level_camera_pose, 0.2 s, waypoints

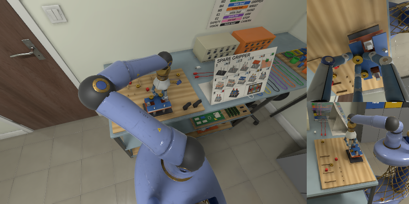R 45 618 452, 0 100 0, -55 -1 -84, 29, tips 0 -23 146, 19 11 146, -19 11 147. Base. Head -15 57. Camera 728, 0 84 54, 100 0 0
R511655363500600500445499416029t500500500i500500500m500500500 B500500500 E500500

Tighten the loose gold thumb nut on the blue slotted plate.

R511654363500600499473499404029m499500499
